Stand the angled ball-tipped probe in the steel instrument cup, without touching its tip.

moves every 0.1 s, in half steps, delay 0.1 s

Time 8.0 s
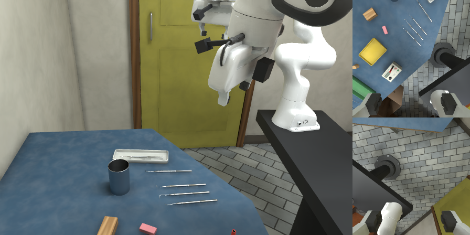C529 R532554499500600492429506570080e627507577 L529557379491599510560498580080e640515319

hold
L500498500
L496490499497498503500
L490474499495494509500e511486518
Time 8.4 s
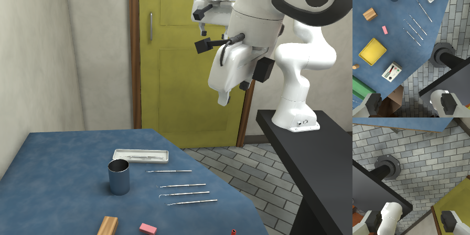C529 R532554499500600492429506570080e627507577 L529557379491599510560498580080e640515319

L487458502491490513500e517478532
L485446505487486518500e518472543
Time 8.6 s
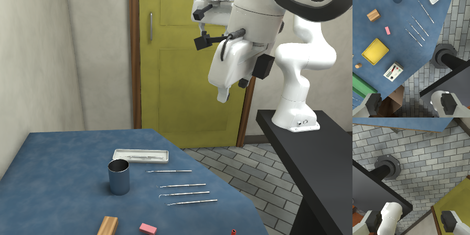C529 R532555499500600492429506570080e627507577 L528554379488599508558501581080e641514321

L478438509483484522500e520466556
L475430521480482525500e517464570
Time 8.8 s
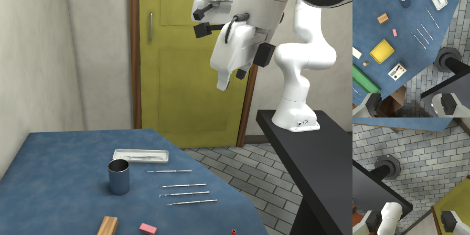C529 R532554499500600492429506570080e627507577 L526548379481598502553509584080e643510325

L472430537479482526500e514464583
L467436551477484528500e506466595
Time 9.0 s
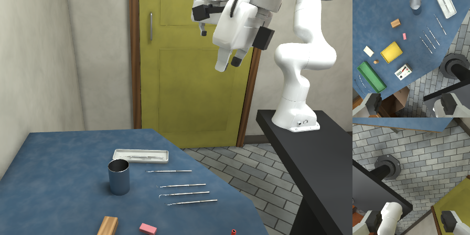C529 R532554499500600492429506570080e627507577 L523540381472596493546520587080e645506333

L461452567474484528500e495472604
L453474584476486527500e481480613
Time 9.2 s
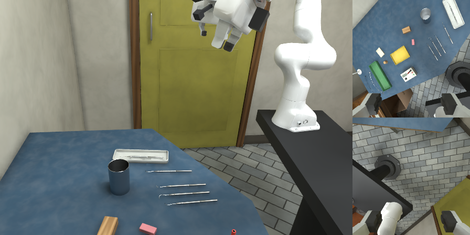C529 R532554499500600492429506570080e627507577 L520533386463591483537531587080e646503343

L442502599478490524500e466490615
L434534605480492519500e448502610
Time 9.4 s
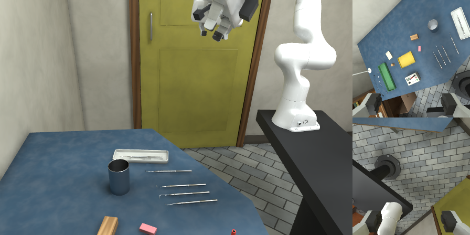C529 R532554499500600492429506570080e627507577 L515529396455585472529543586080e644500355

L427570609484496515500
L423602608488498510500
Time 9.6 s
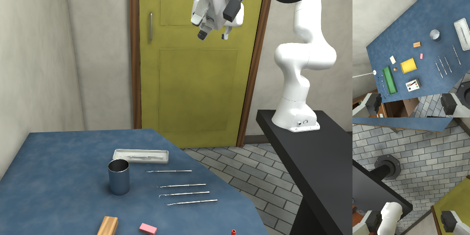C529 R532554499500600492429506570080e627507577 L508532407451579465522551583080e638500368

L424630598e409540576
L428654588503500500500e400550553
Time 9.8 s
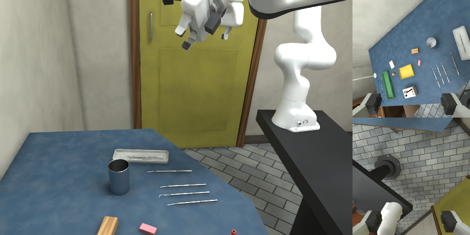C529 R532554499500600492429506570080e627507577 L499543419448576460519555581080e629503379

L428674575514498497500e391560536
L436682564518496492500e395566520
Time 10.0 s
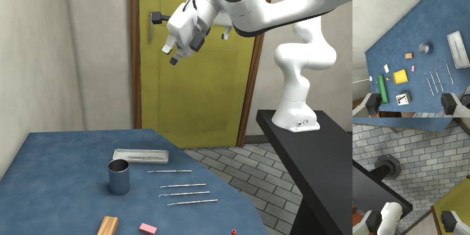C529 R533554499500600492429506570080e627507577 L492558429448576461519555581080e619509385

L451662548524494492500e404568502
L461648537528492490500e413568488
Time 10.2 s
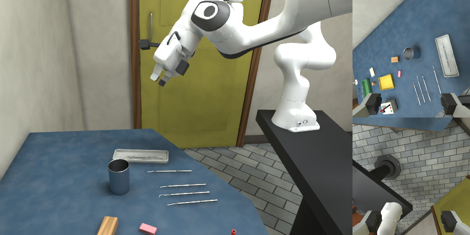C529 R532555500500600492429506570080e627507577 L485579437452580464518549585080e606516388

L464634527531490490500e421568477
L470614518534488490500e432564468
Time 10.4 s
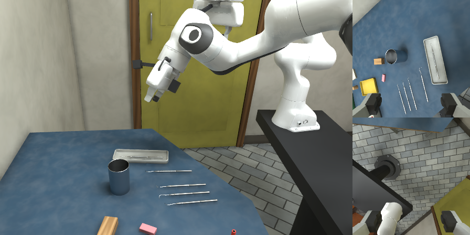C529 R532555499500600492429506570080e627507577 L480595441457585471517540590080e596524388

L474592511535486491500e443558464
L476572508532486491500e453552462
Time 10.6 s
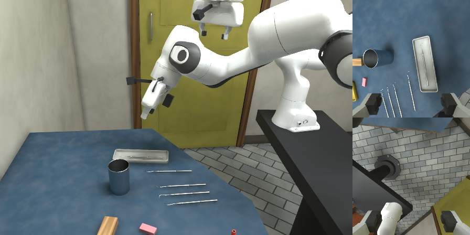C529 R532554499500600492429506570080e627507577 L477608444461590479513528595080e589532385

L479552502528486493500e462546465
L480538498524488495500e472538469
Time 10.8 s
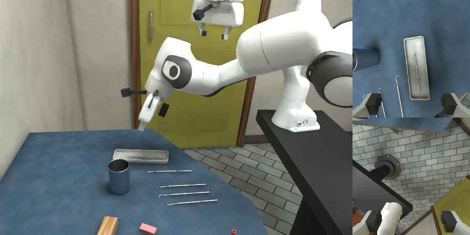C529 R532555499500600492429506570080e627507577 L474617445465593488508515598080e583538381

L484526496520490496500e480530474
L490518499513492498500e486520482
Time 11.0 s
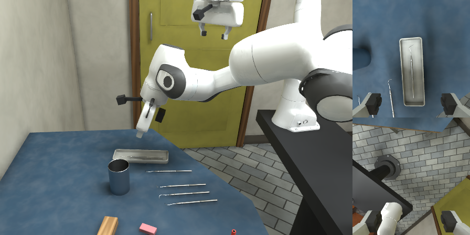C529 R532554499500600492429506570080e627507577 L472621444468595495504506600080e580542378

L496508499
L500502500503500500500
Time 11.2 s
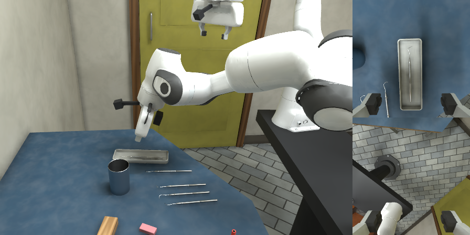C529 R532554499500600492429506570080e627507577 L471623444469595499500501600080e578545376

L500500500
hold
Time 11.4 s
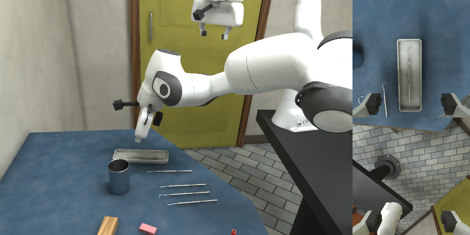C529 R532554499500600492429506570080e627507577 L471623444469595500500500600080e578545375

hold
L494512497500500494460
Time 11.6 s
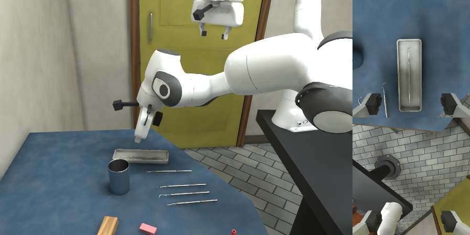C529 R532554499500600492429506570080e627507577 L471623444469595500500500600080e578545375

L487524496499500489460
L481536497501500484460
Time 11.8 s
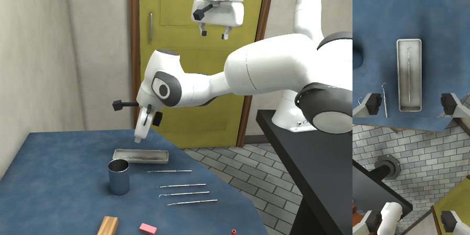C529 R532554499500600492429506570080e627507577 L470624444471596500500500600080e578546375

L483538498501500482500
L484542496499498480500
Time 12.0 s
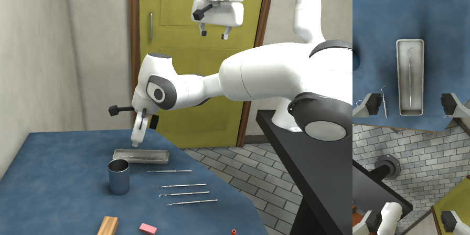C529 R532554499500600492429506570080e627507577 L468628444477597500500500600080e575552377

L489542498499498483460
L493540499498500485475
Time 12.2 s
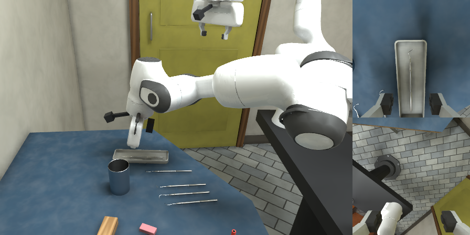C529 R532554499500600492429506570080e627507577 L466633443485599500500500600040e574559380

L496538499499500486500
L500536500499498489500
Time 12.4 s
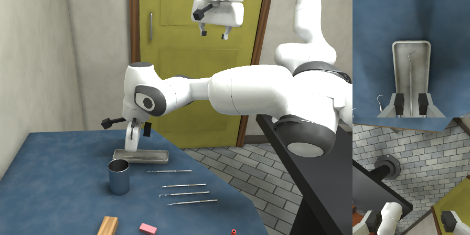C529 R532554499500600492429506570080e627507577 L465637443491600500500500600015e573566384

L499532499
L499526501499500499500
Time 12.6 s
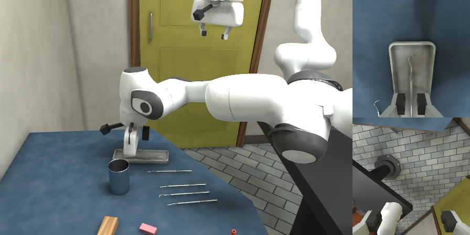C529 R532554499500600492429506570080e627507577 L465641443496600500499500600015e573572387

L500522500
L500520500
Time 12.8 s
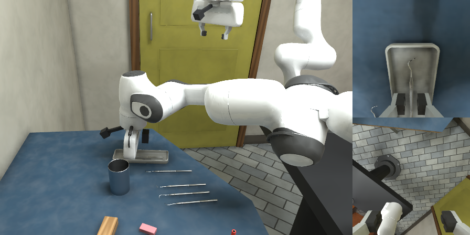C529 R532554499500600492429506570080e627507577 L465644443496600500499500600015e573575388

L500516500
hold
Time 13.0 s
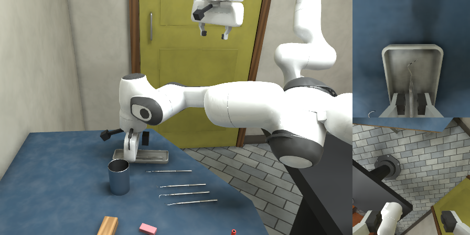C529 R532554499500600492429506570080e627507577 L465646443496600500499500600015e573576389

hold
hold
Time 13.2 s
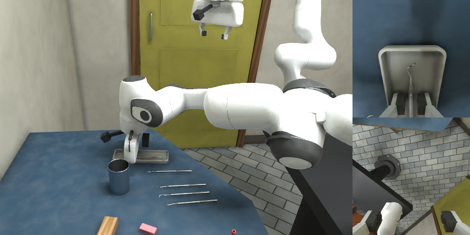C529 R532554499500600492429506570080e627507577 L465648443497600500499500600015e573577389

L499500499500500500485
hold
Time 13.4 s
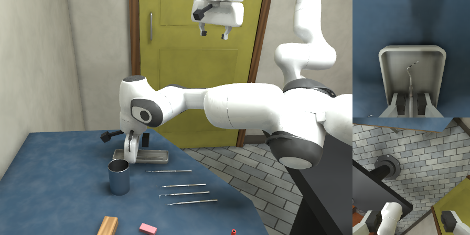C529 R532554499500600492429506570080e627507577 L465648443496600500499500600015e573577389

hold
hold
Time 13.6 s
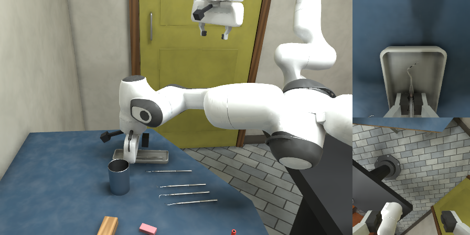C529 R532554499500600492429506570080e627507577 L465648443496600500499500600005e573577389

hold
hold
L500476497502498504500
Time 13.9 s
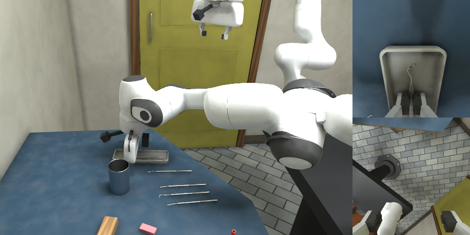C529 R532554499500600492429506570080e627507577 L465648443496600500499500600004e573577389

L497448494502496510500
L494424486501494520500
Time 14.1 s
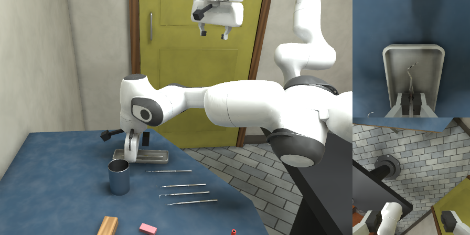C529 R532555499500600492429506570080e627507577 L465644442494600500498500600004e572574387

L496422483498490526500
L495420473498488528500
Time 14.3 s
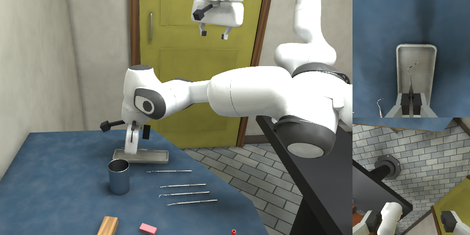C529 R532555499500600492429506570080e627507577 L465636441485599499495500600004e573565382

L493420472498490528500
L491426465497490530500e525430469
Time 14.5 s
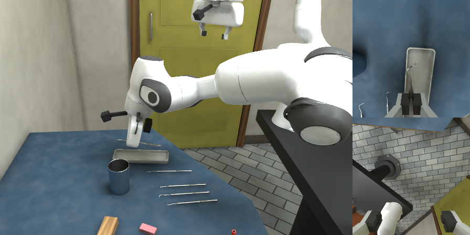C529 R532555499500600492429506570080e627507577 L464627438474597497490500600004e575554378

L489430465496488531500e526440475
L487436461496488529500e528446485
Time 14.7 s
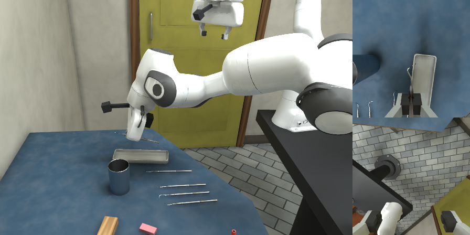C529 R532554499500600492429506570080e627507577 L463619434463593495486500599004e578546375

L485440460496490529500
L485446457493490529500
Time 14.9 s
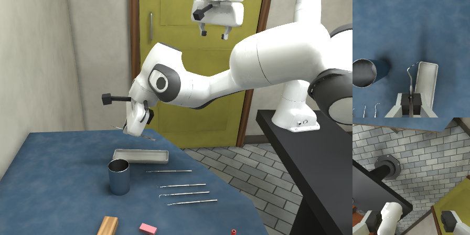C529 R532555499500600492429506570080e627507577 L461612430453588491481500598004e581540373

L487454455491490527500
L488462462494490524500
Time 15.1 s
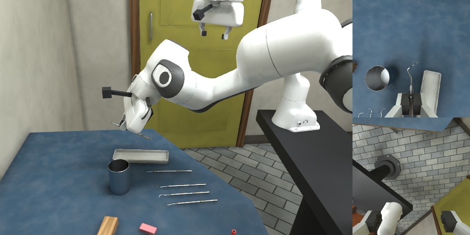C529 R532554499500600492429506570080e627507577 L460606425444582487477500597004e584535372

L490470469495492520500
L494486483496496510500
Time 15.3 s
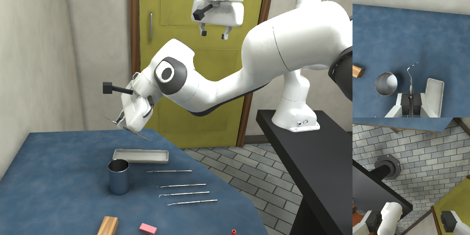C529 R532554499500600492429506570080e627507577 L459602421437576483474499596004e586532372

L498496496
L500500500499500501500
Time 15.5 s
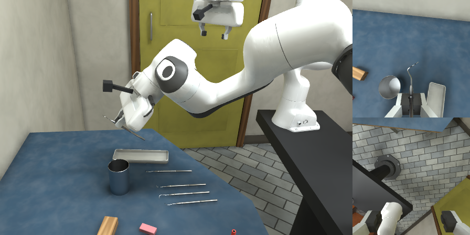C529 R532554499500600492429506570080e627507577 L458601420435574482473500596004e587531372

hold
hold
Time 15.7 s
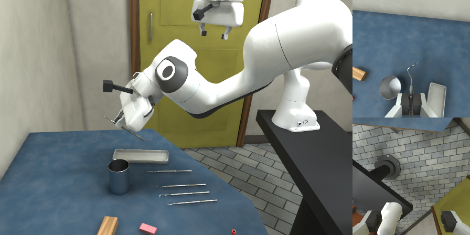C529 R532554499500600492429506570080e627507577 L458601420435574482473500596004e587530373

L495494485498496509500
L491486468495492520500
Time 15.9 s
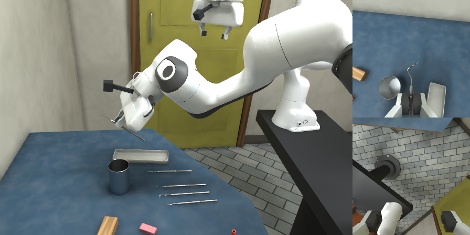C529 R532555499500600492429506570080e627507577 L458601419434573481472500596004e587530373

L488482459493490526500
L488484459490488529500
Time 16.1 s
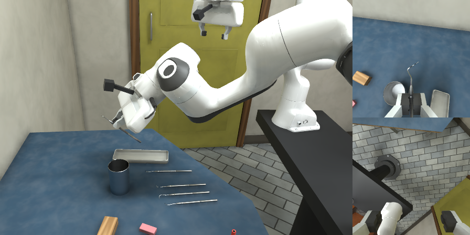C529 R532554499500600492429506570080e627507577 L457599415429566477469499595004e588529373

L490488458487486529500
L491494459486486530500
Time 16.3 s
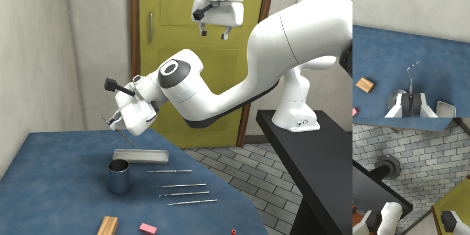C529 R532555499500600492429506570080e627507577 L455597410423557471464499593004e589528374

L493504464486488530500
L497514470486488528500
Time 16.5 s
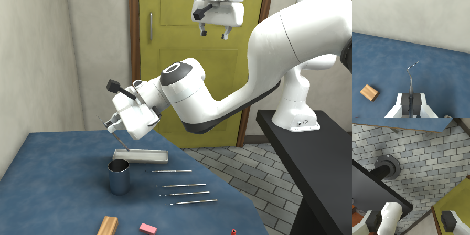C529 R532554499500600492429506570080e627507577 L454597406419546464460499591004e590528376

L506530484486488525500
L513544498488490522500
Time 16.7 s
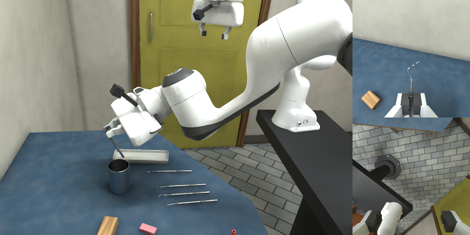C529 R532554499500600492429506570080e627507577 L454599403416535458456500590004e590528378

L514556505494494513500
L512558505496498504500
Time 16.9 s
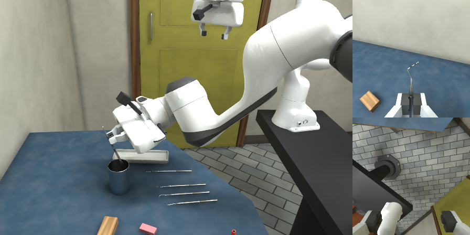C529 R532554499500600492429506570080e627507577 L456604403415527455453499588004e589530381

L507556504
L506552505
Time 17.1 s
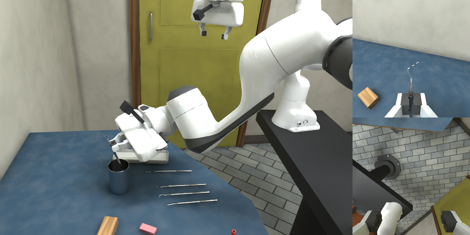C529 R532555499500600492429506570080e627507577 L457611403415526454453500588004e588532383

L504544501
L503536503
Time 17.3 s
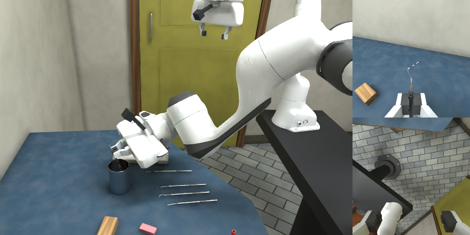C529 R532554499500600492429506570080e627507577 L457616404415526454453500588004e586535384

L501528501e490514496
L501522501
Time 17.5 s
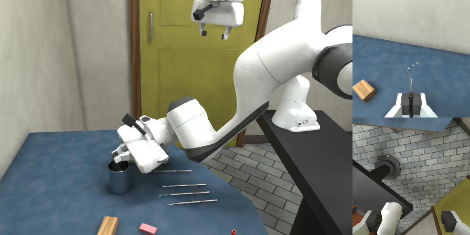C529 R532554499500600492429506570080e627507577 L458620404415526454453500588004e585537384

L500518497
L500514500
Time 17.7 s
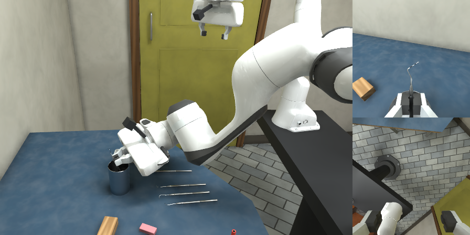C529 R532554499500600492429506570080e627507577 L458622404415526454452500588004e584538384

hold
hold
